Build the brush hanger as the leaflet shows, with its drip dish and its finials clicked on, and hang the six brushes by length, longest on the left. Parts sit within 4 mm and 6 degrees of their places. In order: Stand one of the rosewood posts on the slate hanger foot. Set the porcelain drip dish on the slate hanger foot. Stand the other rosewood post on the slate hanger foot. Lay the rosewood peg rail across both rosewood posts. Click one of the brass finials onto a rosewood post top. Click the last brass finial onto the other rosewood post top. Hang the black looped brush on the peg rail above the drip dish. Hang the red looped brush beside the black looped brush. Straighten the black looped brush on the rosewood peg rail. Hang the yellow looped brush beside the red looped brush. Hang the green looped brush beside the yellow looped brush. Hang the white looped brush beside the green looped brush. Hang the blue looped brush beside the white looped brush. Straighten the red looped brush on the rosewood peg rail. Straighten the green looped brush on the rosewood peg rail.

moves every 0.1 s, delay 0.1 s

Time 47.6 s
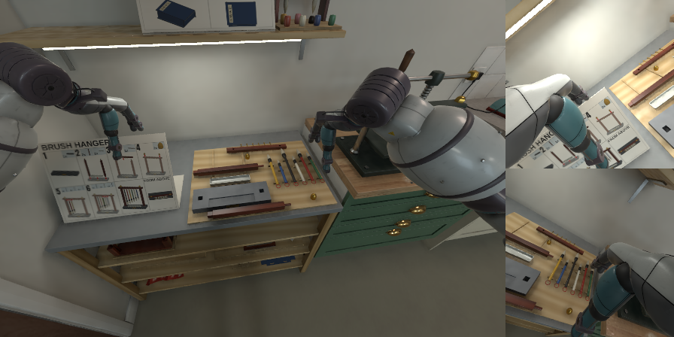C544 R552596369500600501496499600119t521486652i530630654m506630655e642590286 L405587371500600500504500400119t521513652i530370654m506370654e347586261

hold
R500502500 L500502500
Re500497496 Le500497497
R500502500e501492493 L500502500e501492494
Re501486490 L500501500e501487491
R500504499e501485487 Le502486489
Re500483486 Le503484488
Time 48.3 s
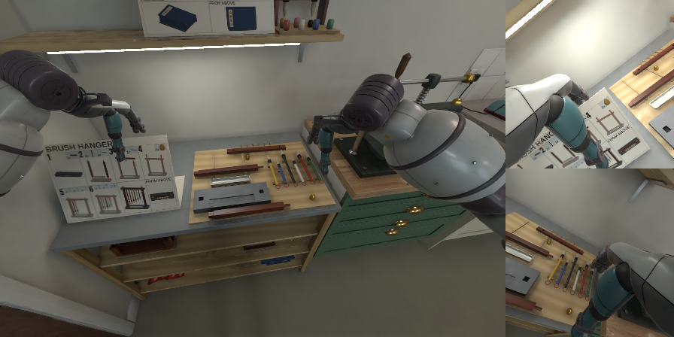C544 R552601372500600501496499600119t521486652i530630654m506630655e642591285 L405593374500600500504500400119t521513652i530370654m506370654e347587260

Re500482486 Le503483488
R501501500e499482486 L500502500e504484489
R500500499e499484488 L500501500e504486490
R500499500e499486490 L500498500e503488492
R500500500e499490493 Le502492494
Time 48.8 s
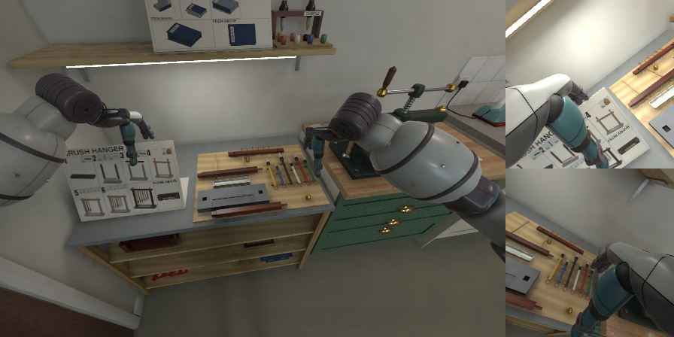C544 R552613382500600500496500600119t521486652i530630654m506630655e641594289 L404604383500600500504500400119t521513652i530370654m506370654e349591265

R500499500e499495496 L500499500
R500499500 L500499500
hold
hold
hold
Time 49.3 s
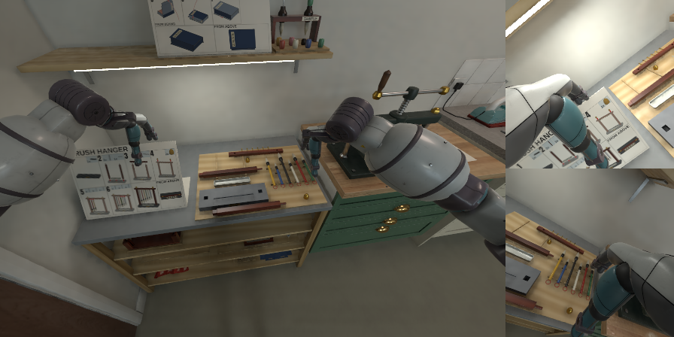C544 R551616384500600500496500600119t521486652i530630654m506630655e641595290 L404607386500600500504500400119t521513652i530370654m506370654e349592267

hold
B501499502
B504494508
B510488518
B515482528
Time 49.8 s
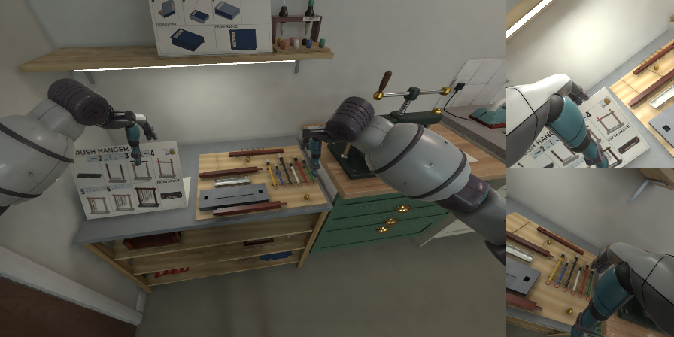C544 R552615384500600501496499600119t521486652i530630654m506630655e642595293 L404607386500600500504500400119t521513652i530370654m506370654e350592267

B520477537
B524472544
B528468549
B530466553
B531465556
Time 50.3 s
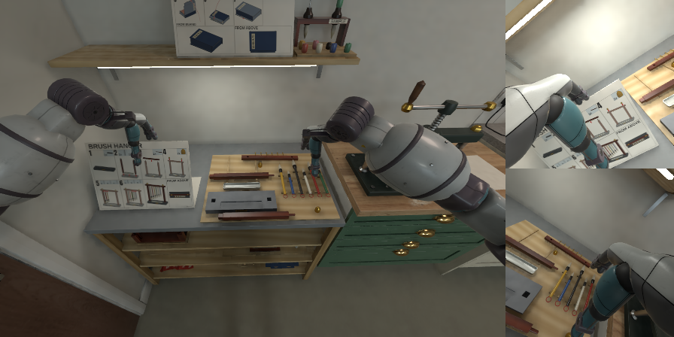C544 R552615384500600501496499600119t521486652i530630654m506630655e641595295 L404606386500600500504500400119t521513652i530370654m506370654e350592266

B531465556
B531465555
B529467551
B526471547
B522475540
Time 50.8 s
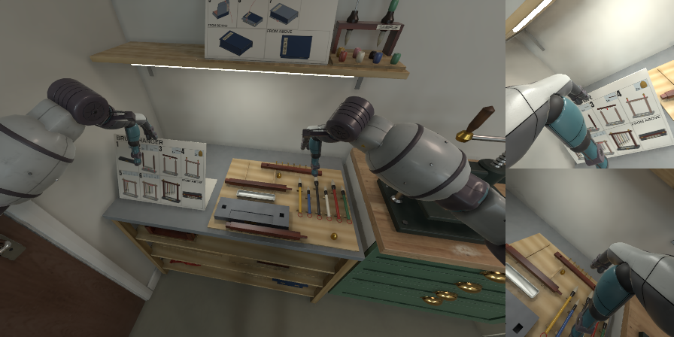C544 R551616384500600500496500600119t521486652i530630654m506630655e641595294 L404607386500600500504500400119t521513652i530370654m506370654e349592265

L498500499 B518479532
B512485523
B507491514
hold
hold
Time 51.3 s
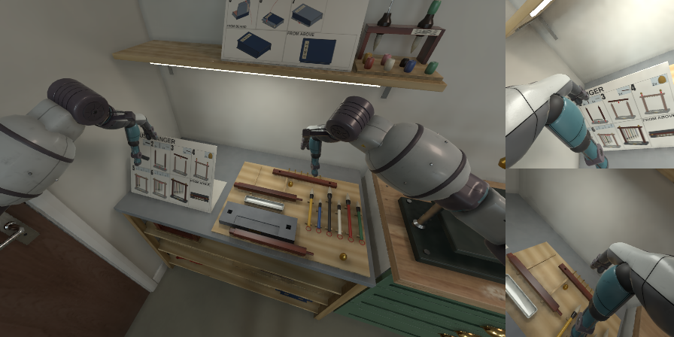C544 R551616384500600500496500600119t521486652i530630654m506630655e640595290 L404607386500600500504500400119t521513652i530370654m506370654e348592266

hold
hold
hold
hold
hold
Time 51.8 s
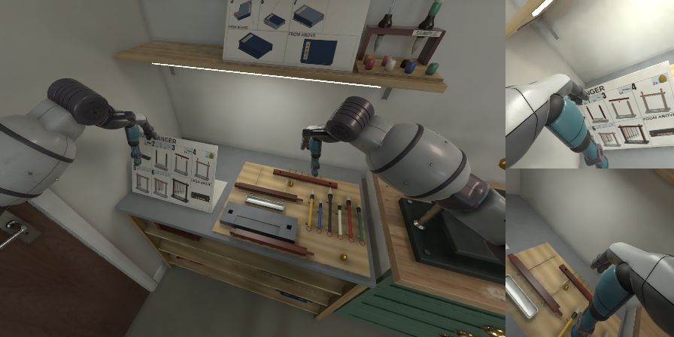C544 R551616384500600500496499600119t521486652i530630654m506630655e641595290 L404607386500600500504500400119t521513652i530370654m506370654e349592267

hold
hold
Re502496501
Re507486502
Re511476503
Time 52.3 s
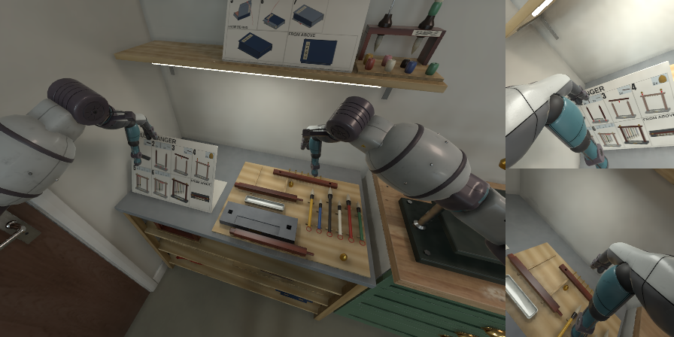C544 R552615384500600500496500600119t521486652i530630654m506630655e642593291 L404607386500600500504500400119t521513652i530370654m506370654e349592267

Re511472503
Re510473502
Re509474502
Re509474502
Re508475503
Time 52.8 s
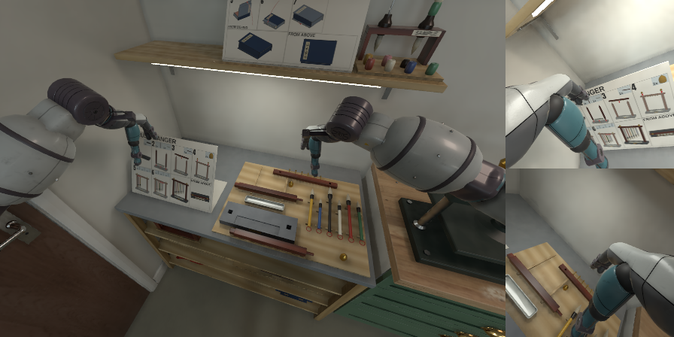C544 R551616384500600501496499600119t521486652i530630654m506630655e647579292 L404607386500600500504500400119t521513652i530370654m506370654e349592267

Re507475502
Re506476502
Re505476502
Re505477502
Re504477502
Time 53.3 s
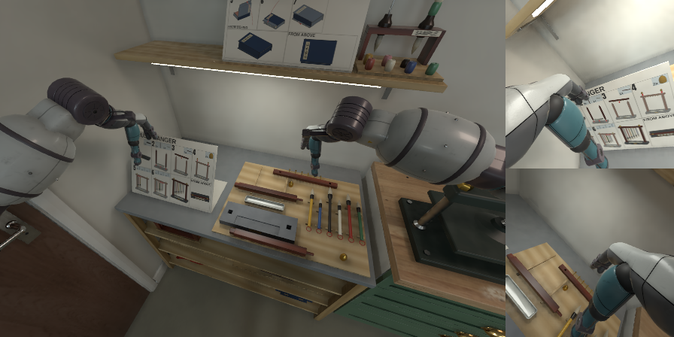C544 R551616384500600500496500600119t521486652i530630654m506630655e650567294 L404607386500600500504500400119t521513652i530370654m506370654e349592267

R501499500e503477502
Re502477502
Re502478503
Re501478503
Re500478503
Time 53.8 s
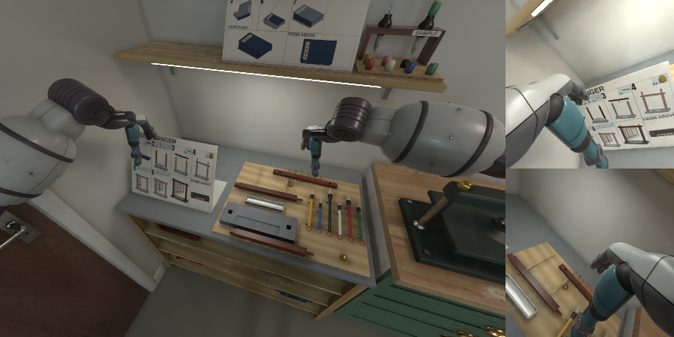C544 R551615384500600501496499600119t521486652i530630654m506630655e651555295 L404606386500600500504500400119t521513652i530370654m506370654e349592267

R500498501e500477502
Re499477503
Re499478503
Re499480502
hold
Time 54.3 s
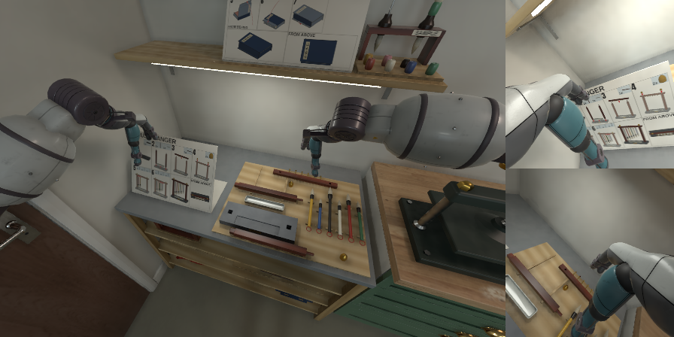C544 R551616384500600501496499600119t521486652i530630654m506630655e650544296 L404607386500600500504500400119t521513652i530370654m506370654e349592267

hold
hold
R493508502500502501500t500502501i500498501m500497500 L492497482501496500500t500498501i500502501m500503500
R484517504500503501500t500506501i500494501m500494500 L482494463501491500500t500494501i500506501m500506500
R475528505500505502500t500509501i500491501m500491500 L473495447502485500500t500491501i500509501m500509500
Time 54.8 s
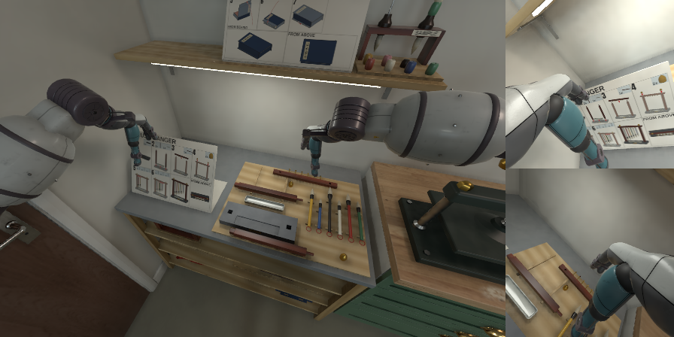C544 R549618385499600500498500600119t521488652i530628654m506629654e648545299 L402606381500600501508501400119t521512652i530372654m506371654e344589259

R470532507500507503500t500510501i500490500m500490500e477515527 L470500442503481499500t500490501i500510500m500510500
R468538508500509504500t500510500i500490500m500489500e474519529 L471511443503478500500t500490500i500510500m500511500
R467540509500509505500t500511500i500490500m500489500e472523527 L474522450502477501500t500489500i500510500m500511500
R467543510501509506500t500511500i500490500m500489500e472528525 L478537458500477501500t500489500i500510500m500511500
R466543512502509506500t500511500i500490500m500489500 L481549464500478502500t500489500i500511500m500511500
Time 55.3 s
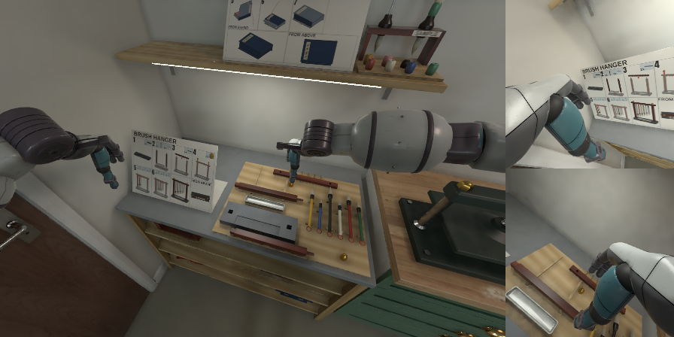C544 R534636389492600500511501599088t522504653i530612655m506612654e635555313 L388611354499600506543506410087t522496653i530388655m506388654e332571232

R465544510502509506500t500511500i500489500m500489500 L485564470500480502500t500489500i500511500m500511500
R465540510502509507500t500510500i500489500m500489500 L488568476500482502500t500490500i500511500m500511500
R471537507503507506500t500510500i500489500m500489500 L491573480500484502500t500491500i500511500m500511500e510537494
R479535504503506505500t500509500i500489500m500489500 L495576483500487502500t500491500i500511500m500511500
R488531503502504504500t500509500i500489500m500489500 L499576485500489502500t500491500i500505500m500505500
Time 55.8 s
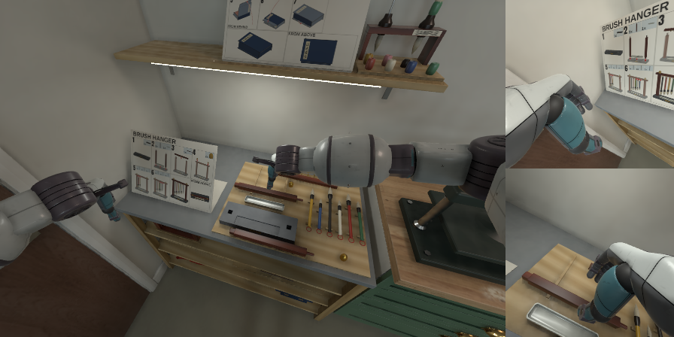C544 R517657393481598504525501597055t522520653i530595655m506595654e621571321 L381645340494600505570508429055t522481653i530406655m506405654e335582225

R495528501t500509500i500494500m500495500 L502577485500490502500t500498500i500504500m500505500
R499518500t500508500i500495500m500495500 L504577486501492501500t500497500e522549492
Rt500506499i500494499m500497499 L506577487501493501500t500499500i500503500m500501500e524548491
Rt500499500i500498500m500499500 L507577486501493501500t500491498i500507498m500502499e526547490
Rt500501500m500499500 L509576484502493500500t500498500i500501500m500501500e528545489
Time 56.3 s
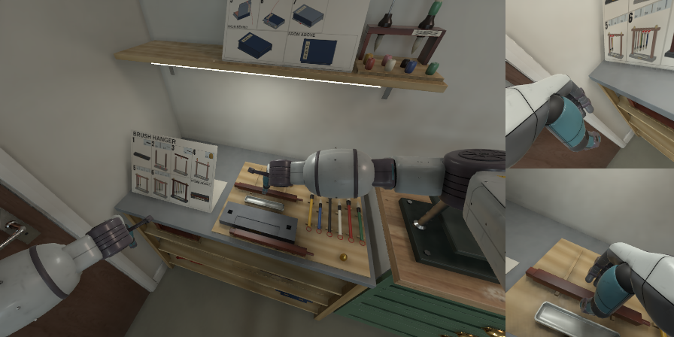C544 R514666394479598506528500596033t522531653i530583654m506585654e619576321 L383688332492600505581510442040t522473653i530413654m506411654e346607221

Rt500508499i500496499m500498500 L511576482503494500500i500498500e528541487
Rt500501500i500501500m500499500 L513576479503495499500m500500501e530539487
L515574477503495499500e531537486
L516572475503495498500e532536485
L519571472504495498500e533534483
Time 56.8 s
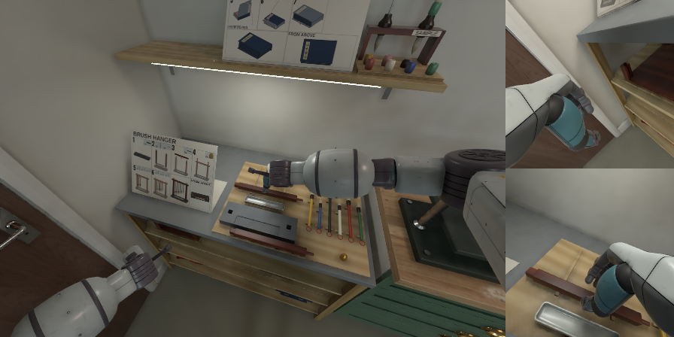C544 R514666394479598506528500596032t521532653i530584655m506584654e619576321 L388722323493599508586510451040t521473653i530412654m506412655e361626214

L520569468505494498500e534532482
L521566466505494497500e535529481
L522565461505494497500e536527480
L524562458506494497500e537525480
L526559454506493497500e538523479
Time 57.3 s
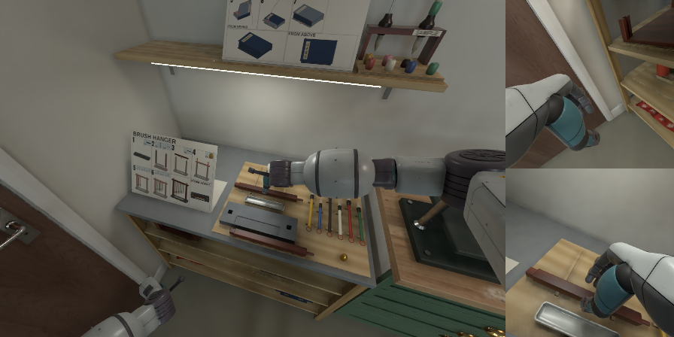C544 R514666394479598506528500596033t521531653i530584655m506584654e619576321 L399756306496599515591510461040t521473653i530412654m506412655e379641204

L527555452505493497500e539522479
L527553449505493497500e540520480
L526549449504493497500e539518482
L525544451504492498500e538516486
L523537457503493498500
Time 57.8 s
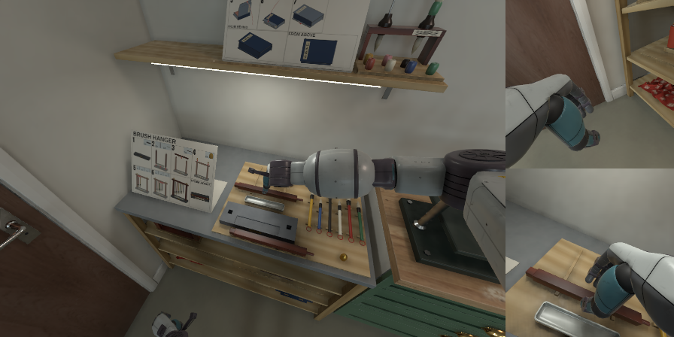C544 R514666394479598506528500596033t521531653i530584655m506584654e619576321 L412784282499597524596507473040t521473653i530412654m506412655e399651195

L519529464502495499500
L511516479500497500500
L505507491
hold
R500501500
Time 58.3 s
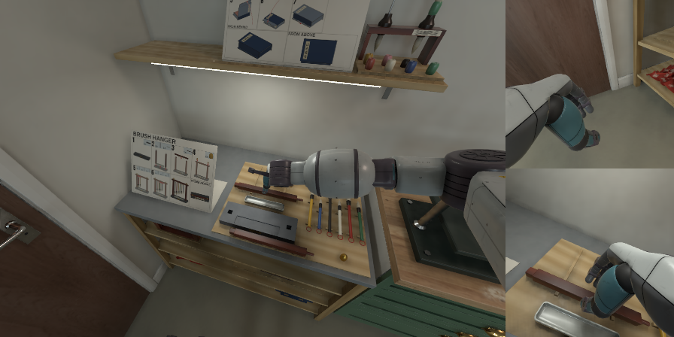C544 R514666394479598506528500596033t521531653i530584655m506584654e619576321 L419794269498597526598507480040t521473653i530412654m506412655e407653193

hold
hold
R500507500
R499514500
R499517500
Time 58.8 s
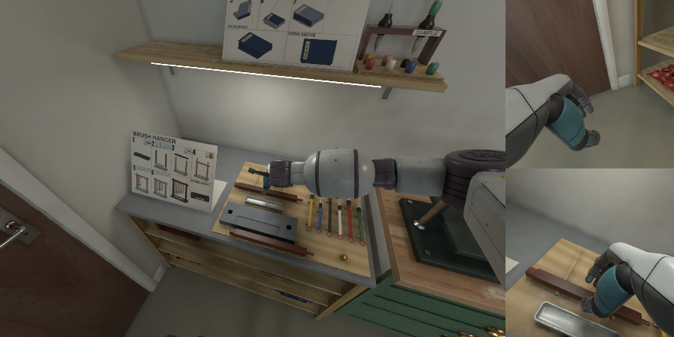C544 R514668394479598506528500596033t521531653i530584655m506584654e618578321 L419794269498597526598507480040t521473653i530412654m506412655e407653193

R499513501
R500512500
R500512499e497504500
R500508500e498501500
R500502500e499499500
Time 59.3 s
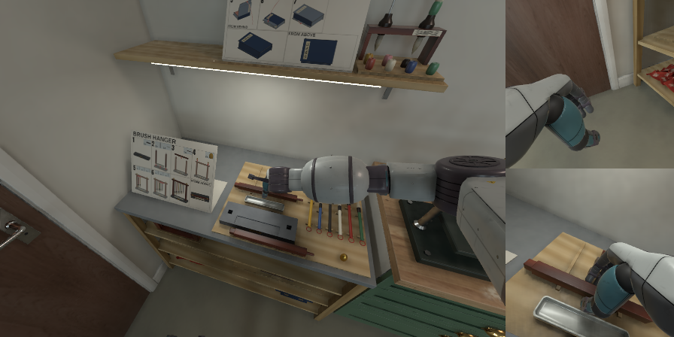C544 R514675394479598506528500596033t521531653i530584655m506584654e617580321 L419794269498597526598507480040t521473653i530412654m506412655e407653193

hold
Rt500501500i500498500m500499500 L500500499
Rt500505500i500495500m500496500
Ri500495500
Rt500504500i500495500m500495500
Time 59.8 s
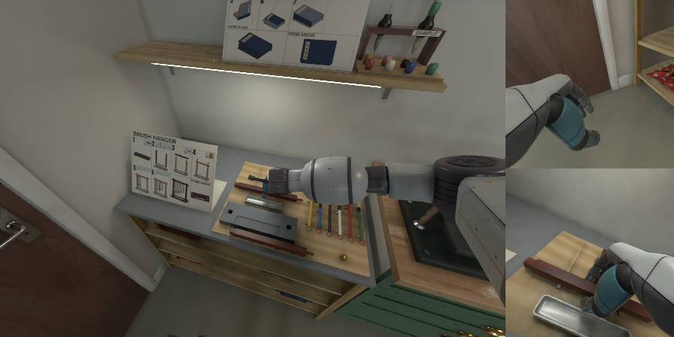C544 R514675394479598506528500596028t521534653i530582655m506582654e617580321 L419794269498597526598507480040t521473653i530412654m506412655e407653193

Rt500504500i500501500m500495500
Rt500504500m500495500
Rt500500499i500498500m499500500
Rt501513496i500488497m500496498
Rt503527491i500479494m500491496
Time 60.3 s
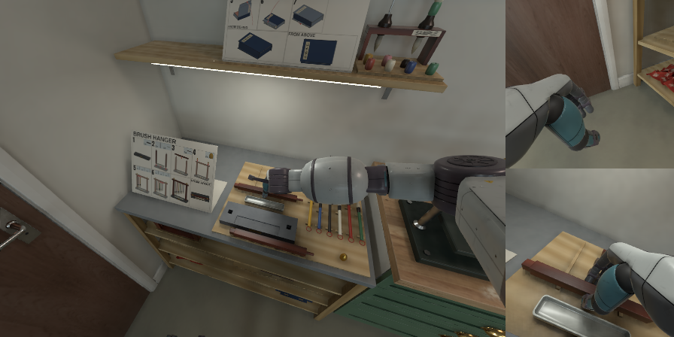C544 R514675394479598506528500596022t521537653i530579655m505579655e617580321 L419794269498597526598507480040t521473653i530412654m506412655e407653193

Rt504536486i499476491m501487495
Ri499477491m501488495
Rt504535486i499476491m501487495
hold
hold
hold
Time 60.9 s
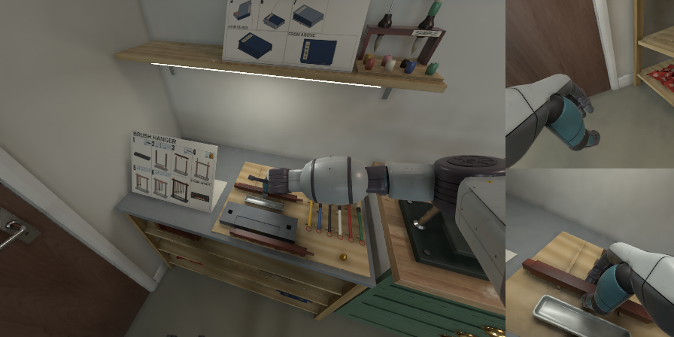C544 R514675394479598506528500596018t521539653i529577655m506577654e617580321 L419794269498597526598507480040t521473653i530412654m506412655e407653193

R500488501500501500500
R500476501499502502500
R501471500494508508500
R503477498488513514500
R503481497485516518500
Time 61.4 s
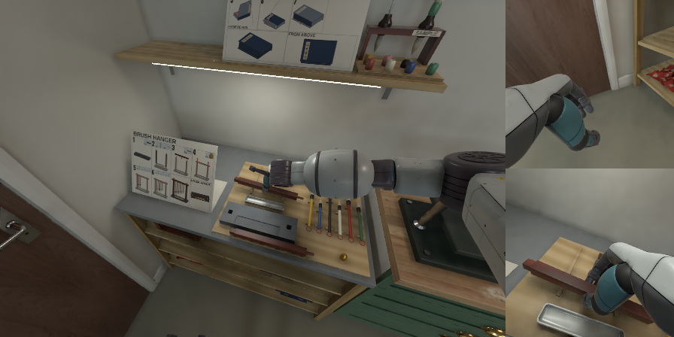C544 R514666393469595501537511592018t521539653i529577655m506577654e621577320 L419794269498597526598507480040t521473653i530412654m506412655e408654193

R502482497484516519500
R502484495484516519500
R501484494484516519500
R501485494484517519500
R500486494485516519500
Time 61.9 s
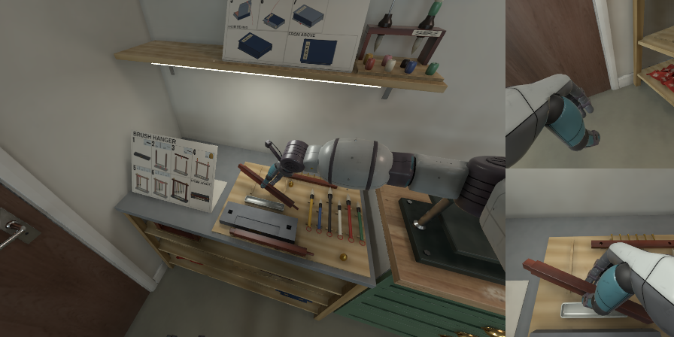C544 R513657390438577490551550570018t521539653i529577655m506577654e627577314 L419794269498597526598507480040t521473653i530412654m506412655e407653193

R500488493485516519500
R500490492485516519500e513504487
R499490492484516519500e513505487
R498491491484516520500e512507485
R498492491485516520500
